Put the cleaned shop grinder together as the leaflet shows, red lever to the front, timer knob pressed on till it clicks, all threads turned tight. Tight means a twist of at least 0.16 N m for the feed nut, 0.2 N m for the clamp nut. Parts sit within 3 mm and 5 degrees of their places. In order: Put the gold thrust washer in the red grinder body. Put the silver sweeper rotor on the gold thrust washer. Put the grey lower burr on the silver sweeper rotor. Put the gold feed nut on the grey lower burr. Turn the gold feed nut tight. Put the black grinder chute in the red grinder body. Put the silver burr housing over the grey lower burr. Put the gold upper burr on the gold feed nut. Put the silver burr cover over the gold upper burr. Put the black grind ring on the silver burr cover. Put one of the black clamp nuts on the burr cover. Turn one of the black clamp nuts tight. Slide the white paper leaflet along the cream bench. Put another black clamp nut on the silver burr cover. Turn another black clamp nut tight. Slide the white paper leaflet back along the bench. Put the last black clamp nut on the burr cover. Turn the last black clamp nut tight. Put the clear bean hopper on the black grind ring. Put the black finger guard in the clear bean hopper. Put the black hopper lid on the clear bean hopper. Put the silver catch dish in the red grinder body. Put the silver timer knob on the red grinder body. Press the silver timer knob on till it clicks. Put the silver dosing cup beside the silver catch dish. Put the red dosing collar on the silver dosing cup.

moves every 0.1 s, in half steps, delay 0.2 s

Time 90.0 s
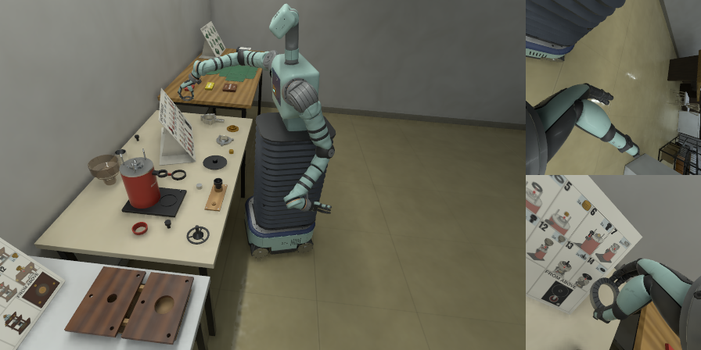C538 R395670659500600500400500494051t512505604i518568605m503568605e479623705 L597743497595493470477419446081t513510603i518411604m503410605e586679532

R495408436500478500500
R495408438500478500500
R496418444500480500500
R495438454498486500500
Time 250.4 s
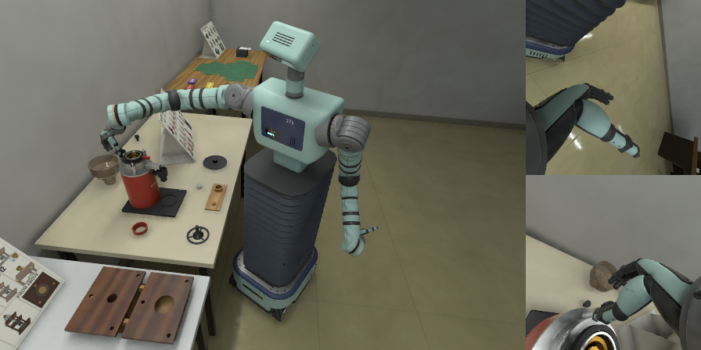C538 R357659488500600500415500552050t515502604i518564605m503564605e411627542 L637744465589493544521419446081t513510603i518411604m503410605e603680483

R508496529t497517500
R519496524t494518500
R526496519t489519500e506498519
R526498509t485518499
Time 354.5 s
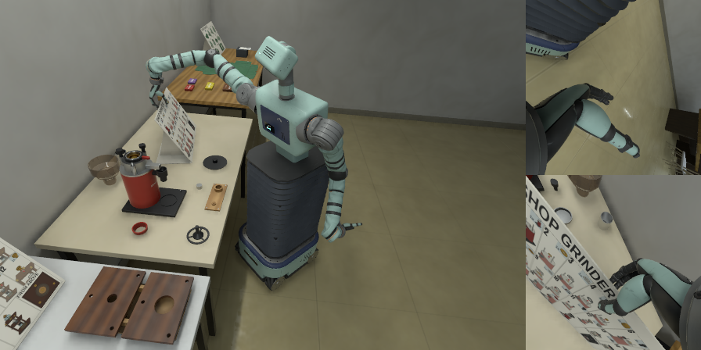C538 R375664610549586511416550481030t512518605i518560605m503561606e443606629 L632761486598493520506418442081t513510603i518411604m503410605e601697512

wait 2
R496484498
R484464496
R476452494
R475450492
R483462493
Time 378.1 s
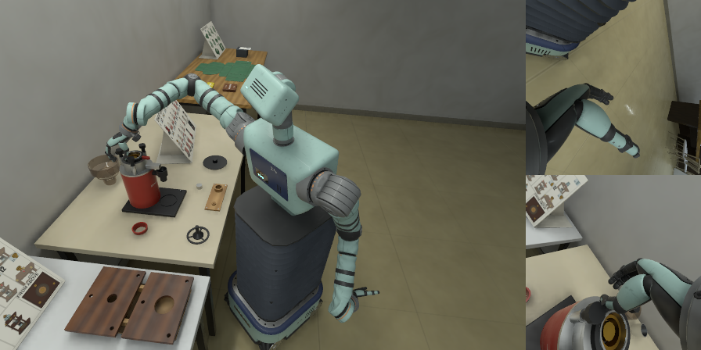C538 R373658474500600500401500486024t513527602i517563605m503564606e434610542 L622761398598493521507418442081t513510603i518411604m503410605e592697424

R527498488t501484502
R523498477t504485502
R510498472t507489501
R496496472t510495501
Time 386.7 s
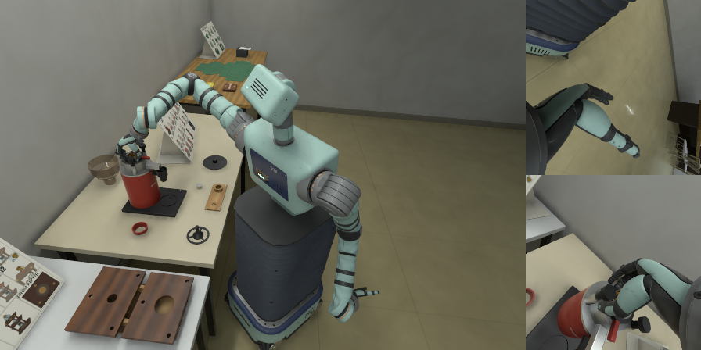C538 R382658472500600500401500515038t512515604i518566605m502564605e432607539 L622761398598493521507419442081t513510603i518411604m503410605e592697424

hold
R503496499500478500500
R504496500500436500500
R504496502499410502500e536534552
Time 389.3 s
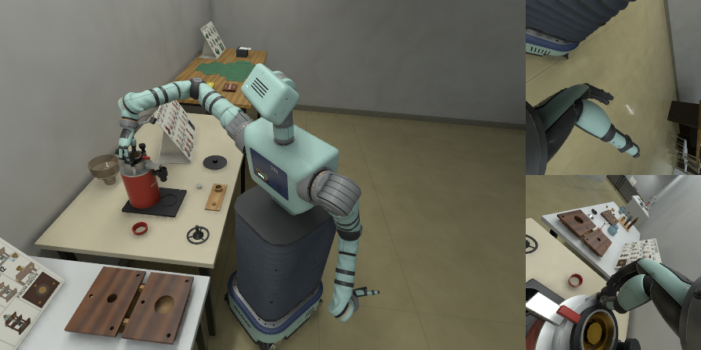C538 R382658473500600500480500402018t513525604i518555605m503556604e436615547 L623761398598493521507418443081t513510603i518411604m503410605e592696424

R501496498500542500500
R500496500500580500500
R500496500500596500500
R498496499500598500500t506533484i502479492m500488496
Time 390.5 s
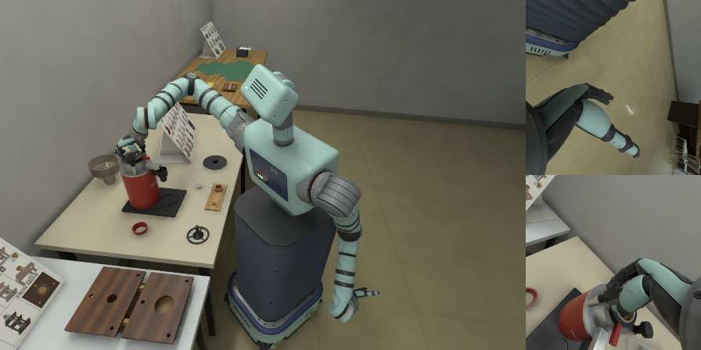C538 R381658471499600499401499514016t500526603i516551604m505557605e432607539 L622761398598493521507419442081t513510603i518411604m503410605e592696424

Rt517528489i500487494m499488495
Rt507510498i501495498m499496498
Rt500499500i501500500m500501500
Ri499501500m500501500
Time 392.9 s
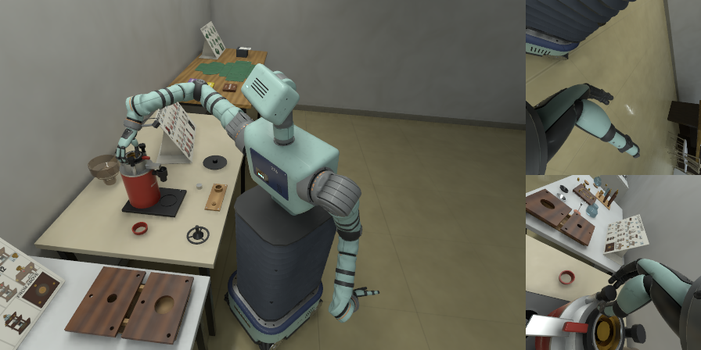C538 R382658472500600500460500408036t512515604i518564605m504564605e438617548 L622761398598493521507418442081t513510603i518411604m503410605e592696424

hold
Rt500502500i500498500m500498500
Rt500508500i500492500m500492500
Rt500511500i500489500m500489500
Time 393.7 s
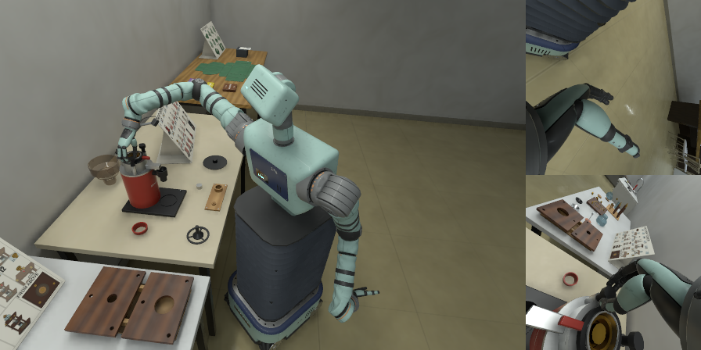C538 R382658472500600500463500407021t512522605i518555606m504555606e438616548 L622761398598493521507418442081t513510603i518411604m503410605e592697424

Rt505536482i499478490m500488494
Rt504531485i499480491m500489495
Rt504534484i498478491m501486495
R501496498500506500500t502527488i498482493m501488496
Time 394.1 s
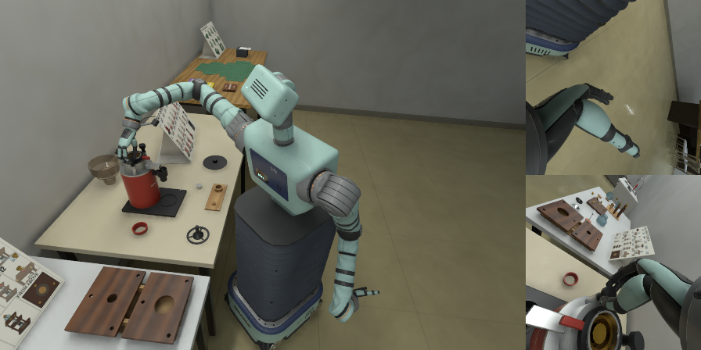C538 R382658473500600500463500407017t513525604i519554605m503555605e438617548 L623761398598493521507418442081t513510603i518411604m503410605e592697424

R501496498500536500500t502529488i498482493
R503496499500568500500t503533484i495482492m501487494
R500496500500582500500t506536481i497479490m501485493
R497496501500586500500
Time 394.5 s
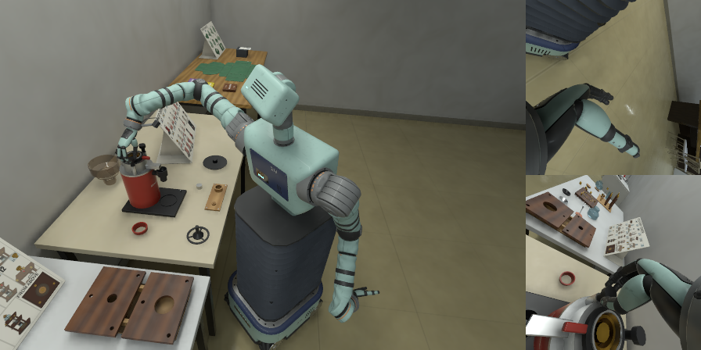C538 R382658472500600500440500420017t508525604i519552604m503556606e439617550 L623761398598493521507419442081t513510603i518411604m503410605e592697424

R497496503500586500500t513535482m500483492
R495496507500586500500t518535482i499482491m499482492
R496496509502588501500
R497496512502582501500t523533484i499487494
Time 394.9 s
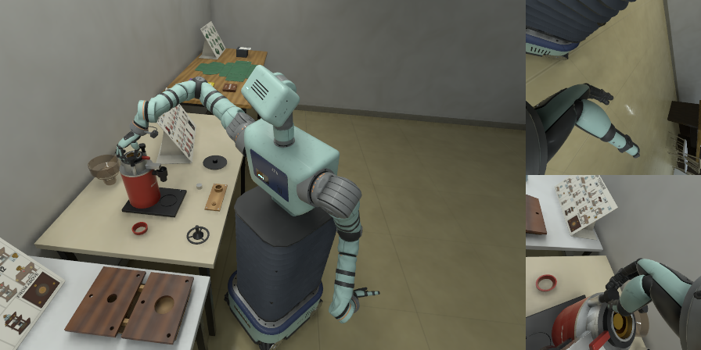C538 R382658470501600499404500472014t499526602i518548603m505557605e437613546 L623761398598493521507419442081t513510603i518411604m503410605e592697424

R497494512502552501500t524531485i497490495
Rt524529486i497491496
Rt508529487i498489495m502482494
Rt498519491i499489495m502483494
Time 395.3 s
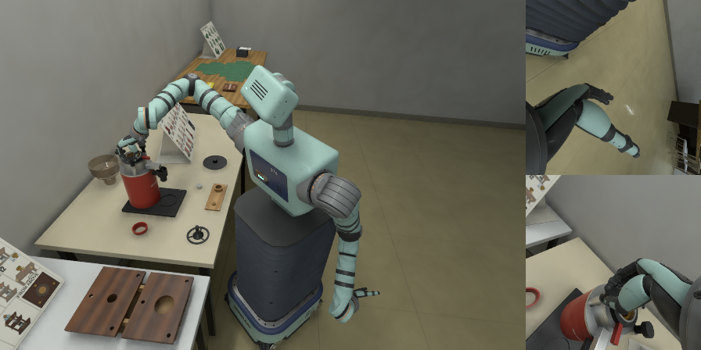C538 R382658470499600499401499510001t519537600i517544602m502558606e432608539 L623761397598493521507419442081t513510603i518411604m503410605e592697424

Rt497514493
Rt496506497i500493497m500491496
Rt495488503i502505500m500501498
Rt494476505i502515502m500508499
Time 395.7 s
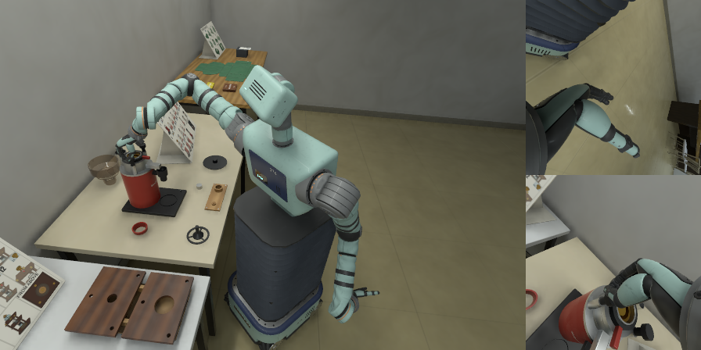C538 R381657470499600499401499511000t519541599i515547603m503555606e432608539 L622761398598493521507419442081t513510603i518411604m503410605e592697424

Rt492473505i501517502m500509499
Rt488470505i501516501m500508500
R502504505t488476501i501507500m500503500
Rt497493500i500501500
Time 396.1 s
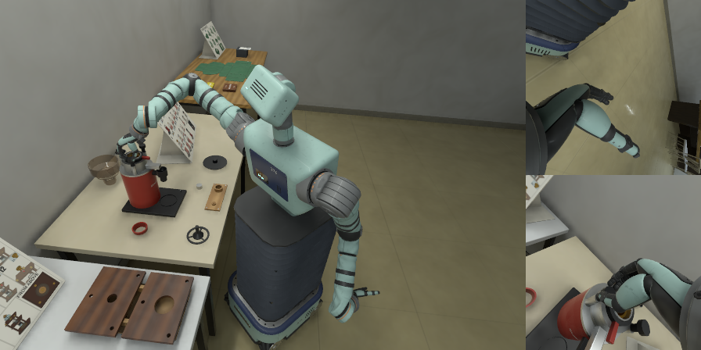C538 R382657473499600499401499511033t514518604i518563605m503564605e433608540 L623761398598493521507418443081t513510603i518411604m503410605e592697424

Rt501503500i500498500
hold
R504494502500496500500t502505500
R504496502500468500500t501503500
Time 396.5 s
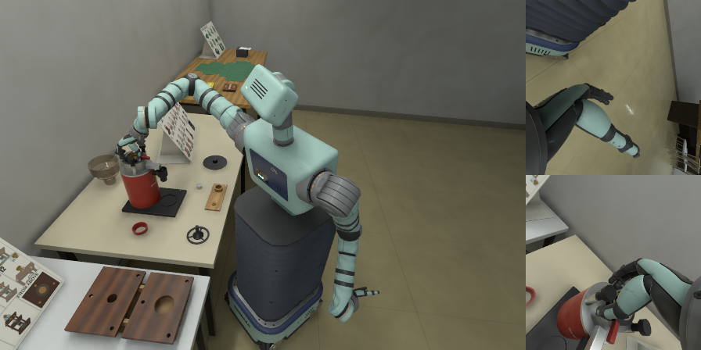C538 R381658472500600500401500511040t512512604i518564605m503564605e433608540 L622761398598493521507419442081t513510603i518411604m503410605e592697424

R504496502500436500500
R504496502500422500500
R502496501499420502500e527522533
R502496501497420501500
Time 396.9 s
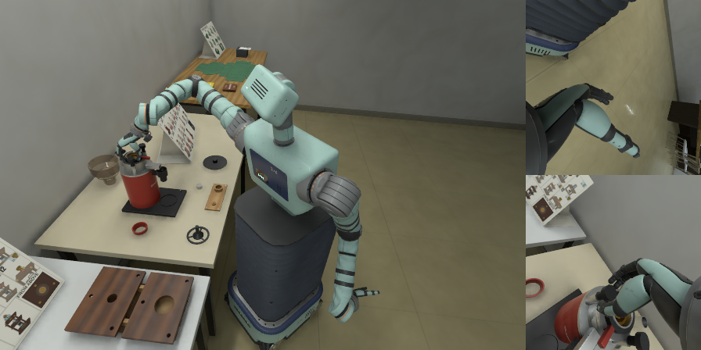C538 R382658472500600501404501471037t512515604i518564605m503564605e437613546 L623761398598493521507418442081t513510603i518411604m503410605e592697424

R504496502498422499500
R502496501500422500500
R501494498499426502500
R501494498497454501500
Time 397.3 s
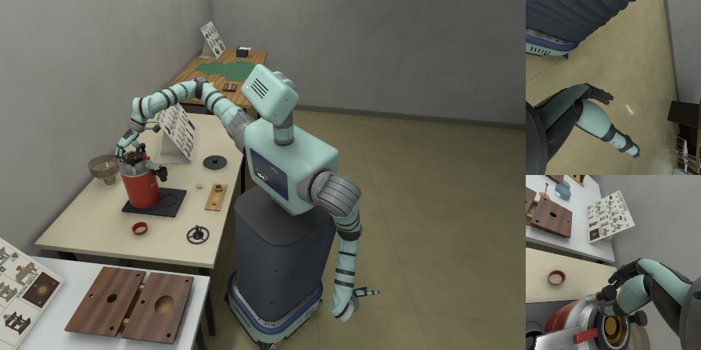C538 R382658473500600501438501422037t512515604i518564605m503564605e439616549 L623761398598493521507418442081t513510603i518411604m503410605e592697424

hold
hold
hold
Rt500505500i500495500m500495500
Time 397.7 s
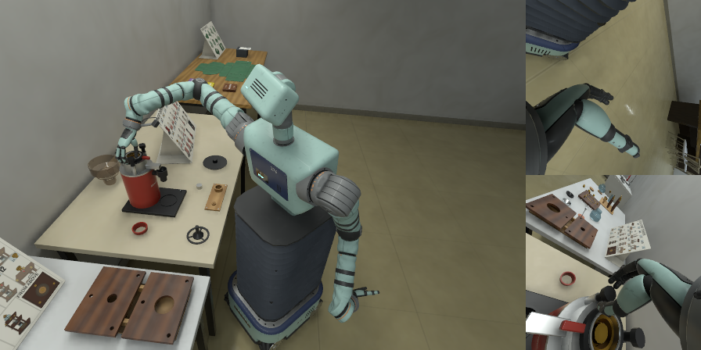C538 R382658472500600500455500411037t512515604i518564605m503564605e439616549 L622761398598493521507418442081t513510603i518411604m503410605e592697424

Rt500511500i500489500m500489500
Rt500511500i500488500m500489500
Rt500503500i500497500m500499500
Rt502515495i499493497m500498498
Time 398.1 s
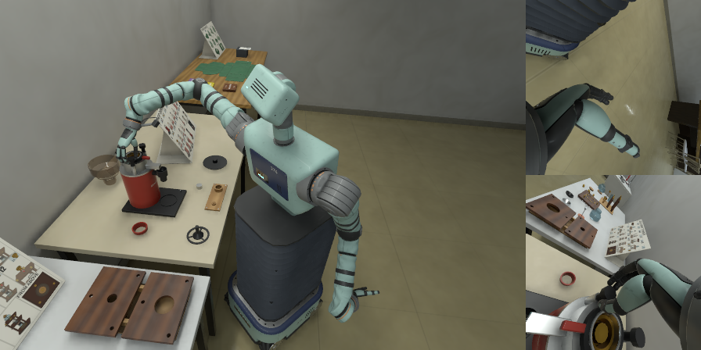C538 R382658472500600500455500411022t512522605i518556605m503556605e439616549 L622761398598493521507418442081t513510603i518411604m503410605e592697424

Rt503528488i499484493m500493496
Rt504532485i499481492m500490496
Rt504532484i499479491m501490496
Rt504533483i499478490m501489496
hold
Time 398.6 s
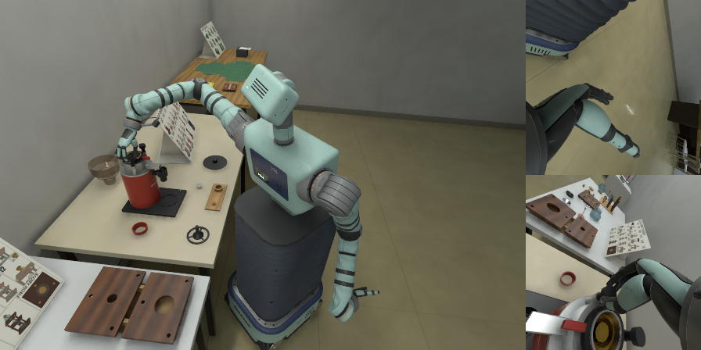C538 R382658473500600500455500411018t513525604i517555604m503556604e439616549 L623761398598493521507418443081t513510603i518411604m503410605e592697424

R501496498500520500500
R502496496500558500500
R502496496500582500500
R501496498500588500500t506530485i498482493m500490496
R498496499500590500500t509524490i498487495m500491496
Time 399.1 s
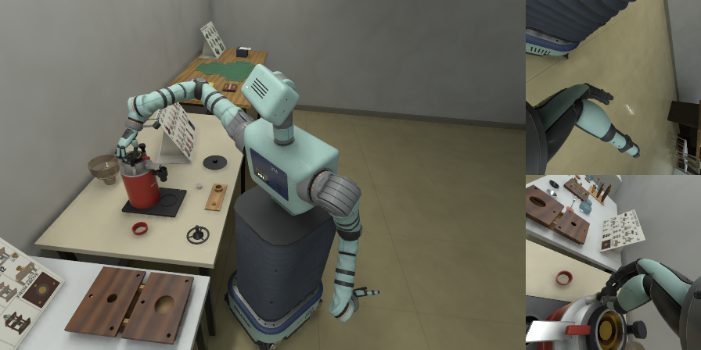C538 R382658472500600500431500428017t509525603i519553604m504557605e440616550 L623761398598493521507418442081t513510603i518411604m503410605e592697424

R497494501500592500500t514527488i497486495m500488496
R498494504500572500500t517530485i496485493m500486494
R500494504500536500500t519532484i497484493m500485494
Rt521532484
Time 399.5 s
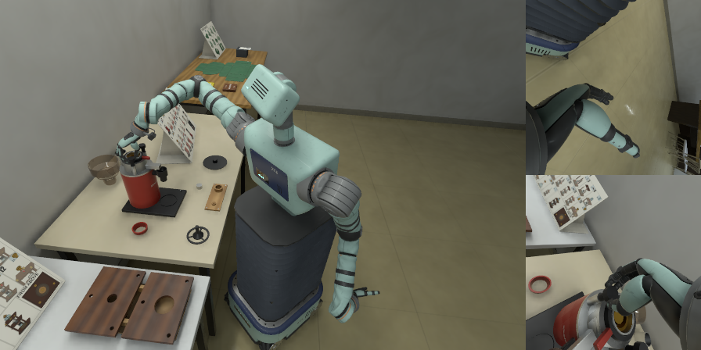C538 R382658471500600500401500485015t501527602i520550604m504558605e435610543 L623761398598493521507419442081t513510603i518411604m503410605e592697424

Rt522532484
R499494506t522532483
Rt522531483i495485492m500484493
hold
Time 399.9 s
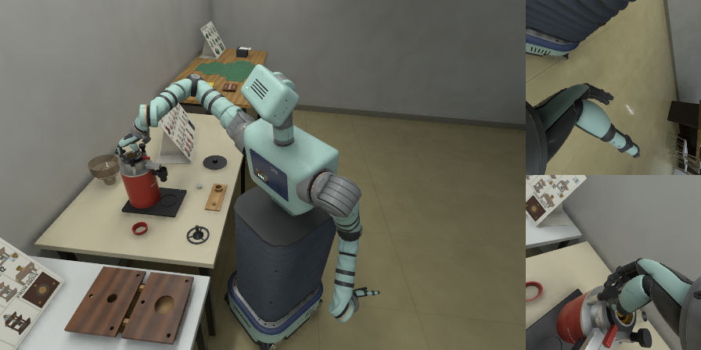C538 R382658472500600499400500494014t502528602i522549604m504558605e435610543 L623761398598493521507419442081t513510603i518411604m503410605e592697424

Rt522532482i494484491e496508500
hold
Rt522532482i493482491m501486494e494514500
hold
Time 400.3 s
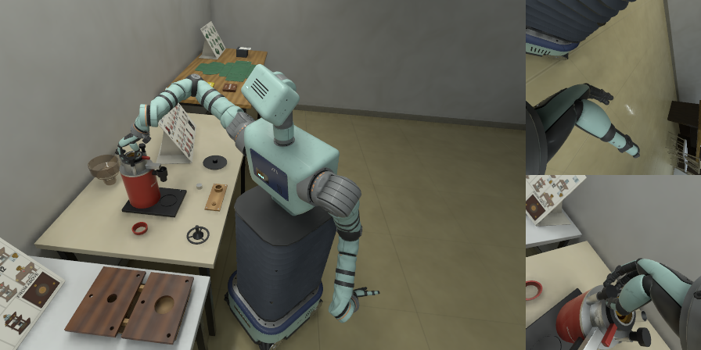C538 R382658472500600499400500494014t504528602i523550604m502557605e434611543 L623761398598493521507419442081t513510603i518411604m503410605e592697424

Rt517529486m502488495e495518502
Rt508513496i495494497m501495498
Rt498500499i498501500m500501500
Rt499499500i498502500m499502500
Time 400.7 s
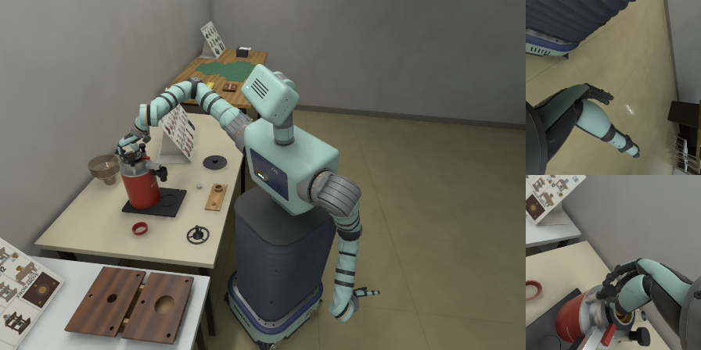C538 R382658472500600500400500494013t506527603i525549604m503556604e433615544 L623761398598493521507418442081t513510603i518411604m503410605e592697424

Rt500499500i499502500m500502500
Rt501499500i499502500m500503500
Rt502496500i500505500m500505500
Rt506487501i499512501m500510501
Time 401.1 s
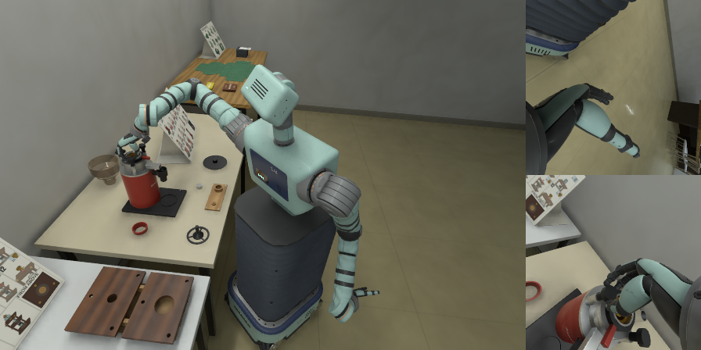C538 R382658472500600500400500494019t503524603i524553604m502559604e433614543 L623761398598493521507419442081t513510603i518411604m503410605e592697424

Rt509481501i498520501m501515501
Rt507481501i497520501m501518500
Rt504482501i497520501m501519500
Rt501487501i496512500
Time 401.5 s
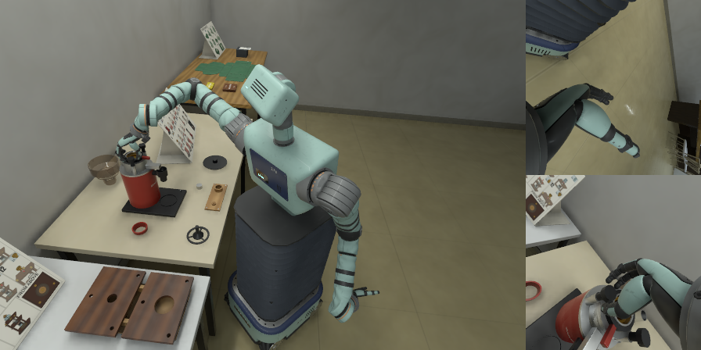C538 R382658472500600500400500494046t510510604i522568605m502571605e433614543 L622761398598493521507419442081t513510603i518411604m503410605e592697424

Rt501492500m501506500
Rm500499500
Rt501500500i499501500
Rm500498500
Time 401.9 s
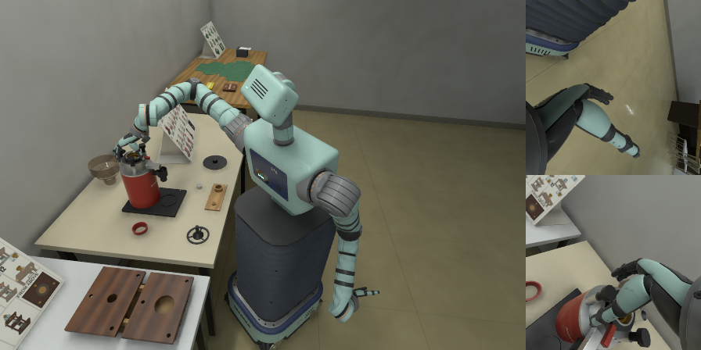C538 R382658472500600500400500494077t512495604i518583605m503585605e433614543 L623761398598493521507418442081t513510603i518411604m503410605e592697424

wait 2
R503494499
R502474501
R500448504
R479450528e501522509
R453466558500498500500
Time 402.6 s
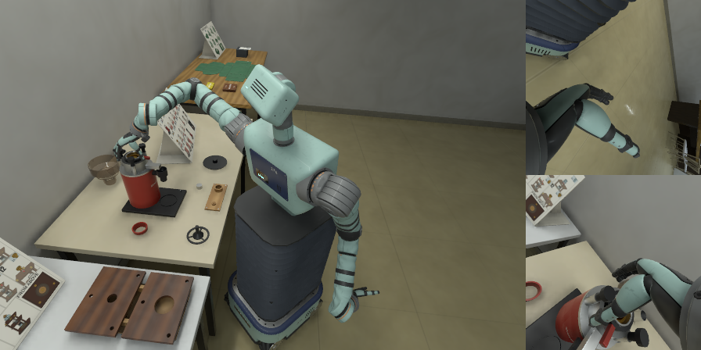C538 R381654472500600499400500494076t513495605i518584606m503584605e433614543 L622761398598493521507419442081t513510603i518411604m503410605e592697424

R438490576
R430512579502498501500
R431526575
R438538574
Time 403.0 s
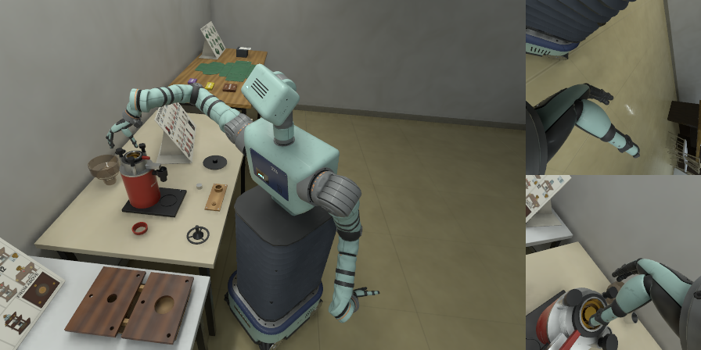C538 R370649485501600499400501493076t513495605i518584606m503584605e435624547 L623761398598493521507418442081t513510603i518411604m503410605e592697424

R445550572501500503500
R451558570501498503500
R452564567
R452568562
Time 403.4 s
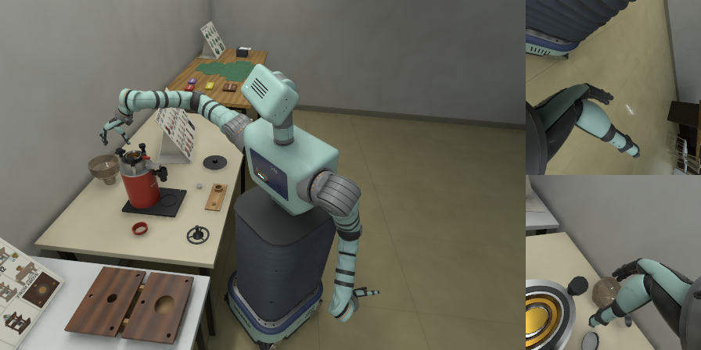C538 R356659501501600499400501492076t513495605i518584606m503584605e436634549 L623761398598493521507418442081t513510603i518411604m503410605e592697424

R446568555
R437568545
R425556529501500503500
R414542513
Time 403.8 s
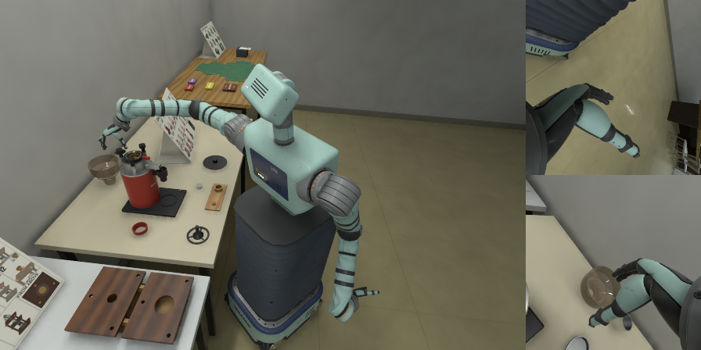C538 R344675515501600499400501491076t513495605i518584606m503584605e432643545 L623761398598493521507418442081t513510603i518411604m503410605e592697424

R436540501
R472544495
R494528500
R502506501
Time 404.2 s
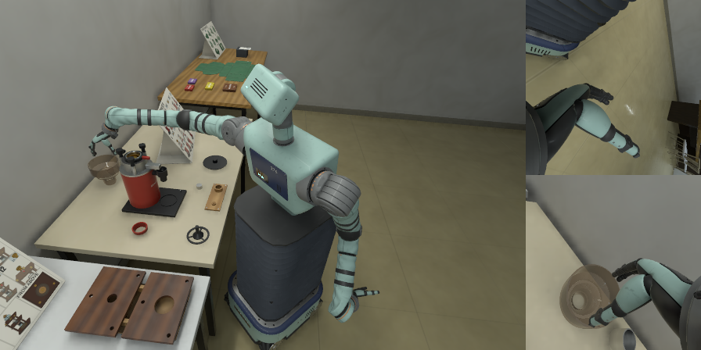C538 R329686517502600499400501491076t513495605i518584606m503584605e423649533 L622761398598493521507419442081t513510603i518411604m503410605e592697424

hold
hold
R496516498
R494534498
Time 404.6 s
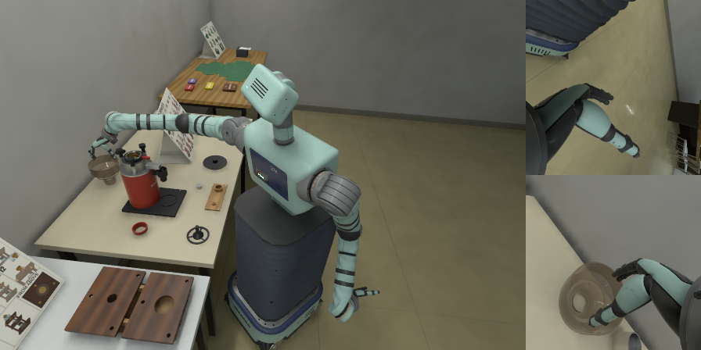C538 R328689517500600500400500491076t513495605i518584606m503584605e423650533 L623761398598493521507418442081t513510603i518411604m503410605e592697424

R497540497
R501540498502498501500
R503534499
R503528499
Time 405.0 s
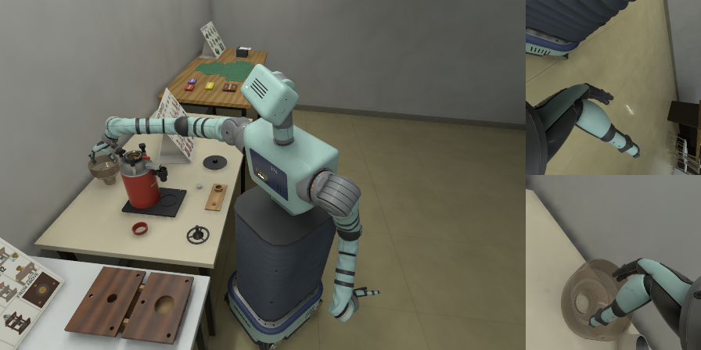C538 R327697516500600500400500491076t513495605i518584606m503584605e422654530 L622761398598493521507418442081t513510603i518411604m503410605e592697424

R502516501
hold
hold
hold
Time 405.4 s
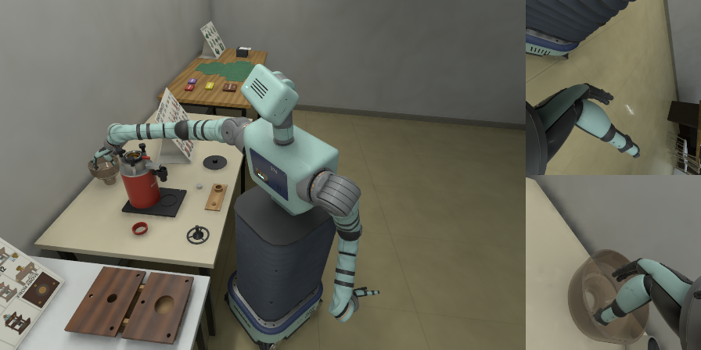C538 R327703516500600500400500491076t513495605i518584606m503584605e423656529 L622761398598493521507418442081t513510603i518411604m503410605e592697424

Rt498489496i501514495m500514498
Rt498485494i502517493m500516497
Rm500514498
Rt499492497m500510498
Rt497491496m500513496
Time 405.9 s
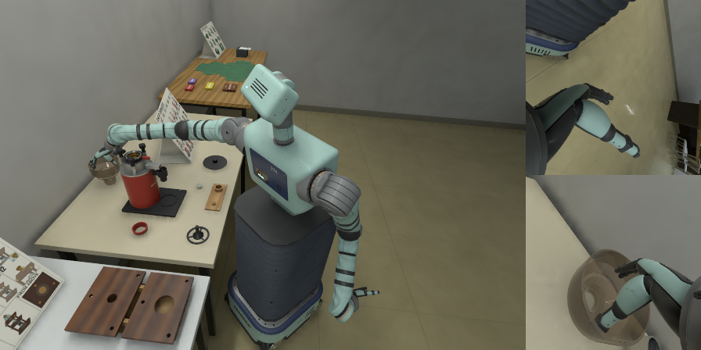C538 R327703516500600500400500491081t511487602i519597601m504595604e423656529 L622761398598493521507418442081t513510603i518411604m503410605e592697424

Rt495492496m500517493
Rt493489493m499520490
Rt495486492i500503498m499520489
Rt499484492m499519489
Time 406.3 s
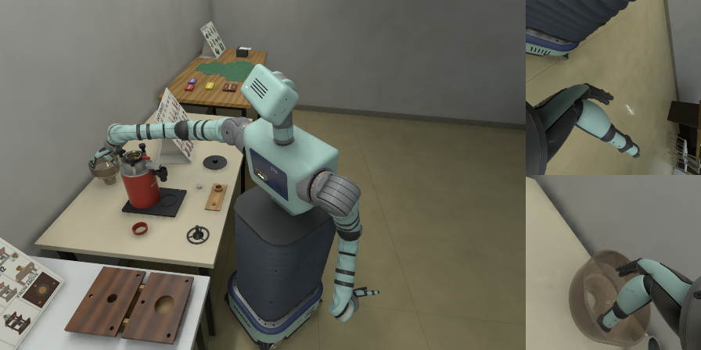C538 R327703516500600500400500491081t505490602i519598600m504601604e423656529 L622761398598493521507418442081t513510603i518411604m503410605e592697424

R503494499t506482492m499518489
hold
hold
hold
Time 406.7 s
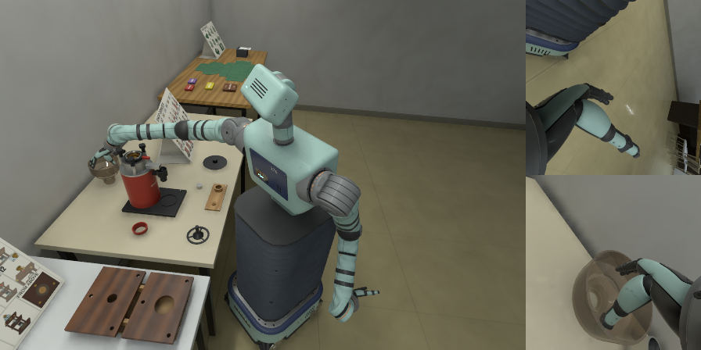C538 R327703516500600500400500491081t506492603i519598600m503603603e423656529 L622761398598493521507418442081t513510603i518411604m503410605e592697424

hold
hold
R503492499
hold
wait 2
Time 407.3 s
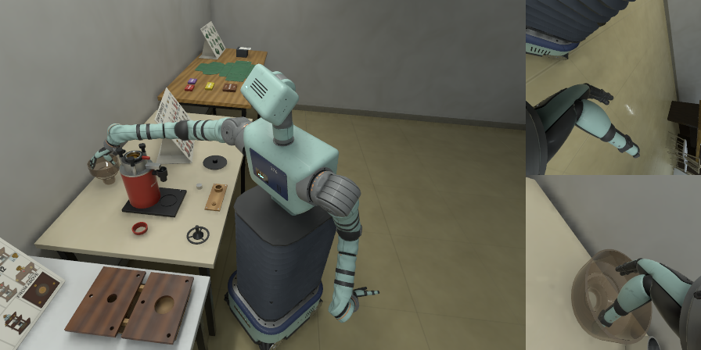C538 R327703516500600500400500490081t507491603i519598600m503603603e422656529 L622761398598493521507418442081t513510603i518411604m503410605e592697424

hold
R504490500
R506468500
R510444502
R531428509499498502500
R554418512497494501500
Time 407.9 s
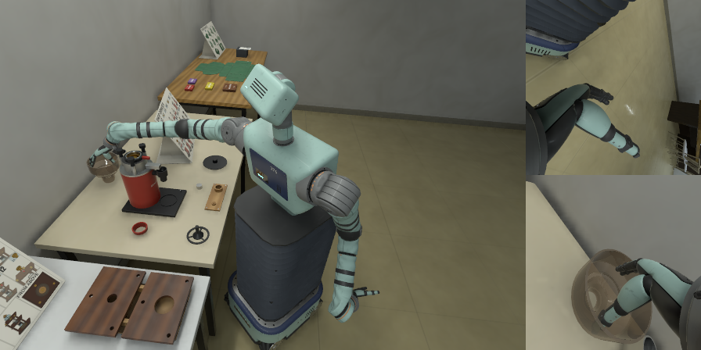C538 R327697516500600500400500491081t507491603i519598600m503603603e423654531 L622761398598493521507418442081t513510603i518411604m503410605e592697424

R566414508498494499500e544454564
R566412502501494498500e543456553
R565412495501492498500e538454544
R563412490499492497500e538458538
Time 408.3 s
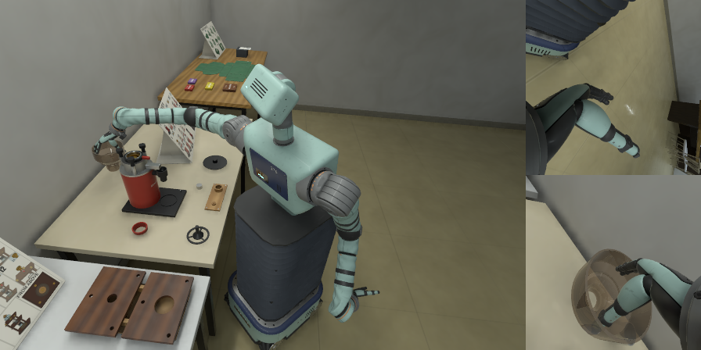C538 R340679518499600500401499486081t507491603i519598600m503603603e433644545 L623761398598493521507418443081t513510603i518411604m503410605e592697424

R561414485499492497500e528474525
R560412482501494498500e521478518
R558412477500494500500e515470515
R555414469498494499500e509472510
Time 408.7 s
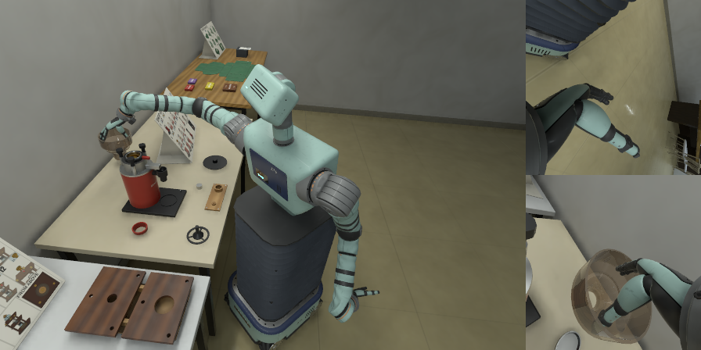C538 R353661515499600500402499481081t507491603i519598600m503603603e440637552 L622761398598493521507418442081t513510603i518411604m503410605e592696424

R551412461499492497500
R549412456501492498500
R547418450501494498500
R546420443500494500500
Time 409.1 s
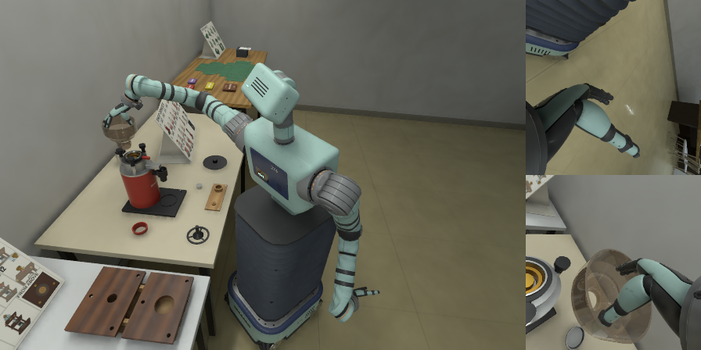C538 R365643507499600500403499476081t507491603i519598600m503603603e441630553 L623761398598493521507419442081t513510603i518411604m503410605e592696423

R547428435498494499500
R547442431499494497500
R543478434500494500500
R539516445500494500500
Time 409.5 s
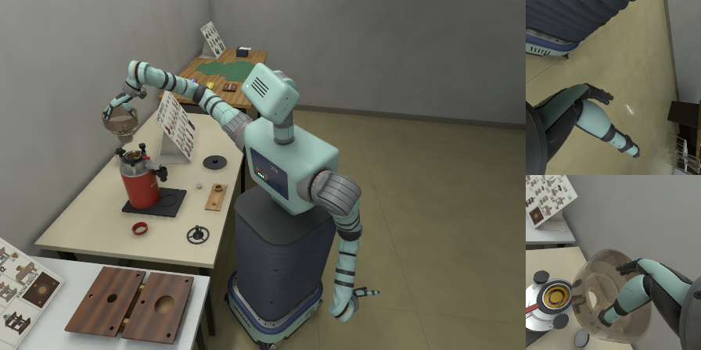C538 R375628493500600500404500471081t507491603i519599600m503603603e438620550 L623761398598493521507418442081t513510603i518411604m503410605e592696424

R524538469
R510540491
R504524502
R502504501
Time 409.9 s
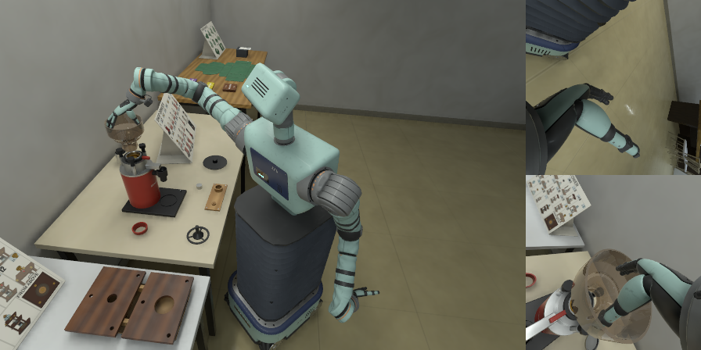C538 R380635486500600500405500469081t507491603i519599600m503603603e439621550 L623761398598493521507418442081t513510603i518411604m503410605e592696424

hold
hold
R506502496499500497500
R507510494498500495500
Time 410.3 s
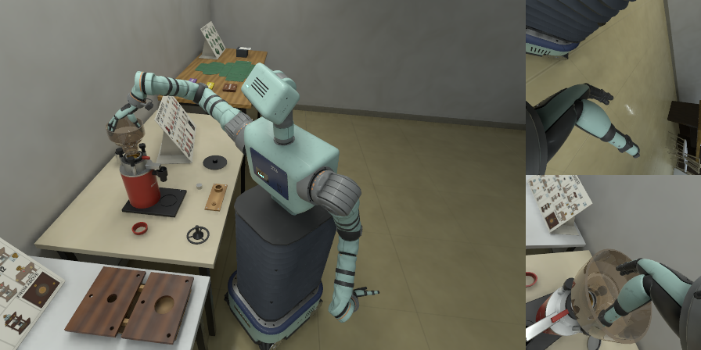C538 R380636486500600500405500469081t507491603i519599600m503603603e439622550 L623761398598493521507418442081t513510603i518411604m503410605e592696424

R506512496
R503512497
R503514499
R504514500
